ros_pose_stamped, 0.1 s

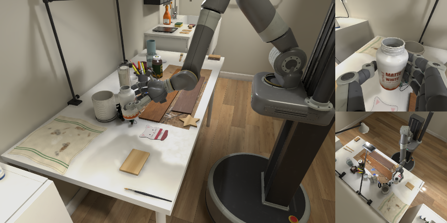R 673 261 162, 86 32 -39, 34 -94 -1, 66, tips 0 -45 176, 30 42 178, 0 44 178, -30 42 178. Camera 248 969 657, 27 -78 -56, -94 -33 -1
pose: {position: {x: 0.6734, y: 0.2610, z: 0.1621}, orientation: {x: -0.823, y: -0.139, z: -0.541, w: 0.100}}
gripper: {position: 0.0661}
thumb: {thumb_x: 0.0000, thumb_y: -0.0454, thumb_z: 0.1755}
index: {index_x: 0.0303, index_y: 0.0418, index_z: 0.1780}
middle: {middle_x: 0.0000, middle_y: 0.0440, middle_z: 0.1780}
ring: {ring_x: -0.0303, ring_y: 0.0424, ring_z: 0.1782}

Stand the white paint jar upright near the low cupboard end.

pose: {position: {x: 0.6734, y: 0.3100, z: 0.1438}, orientation: {x: -0.812, y: -0.156, z: -0.551, w: 0.114}}
gripper: {position: 0.0511}
thumb: {thumb_x: 0.0000, thumb_y: -0.0138, thumb_z: 0.1671}
index: {index_x: 0.0303, index_y: 0.0258, index_z: 0.1750}
middle: {middle_x: 0.0000, middle_y: 0.0247, middle_z: 0.1749}
ring: {ring_x: -0.0303, ring_y: 0.0253, ring_z: 0.1751}
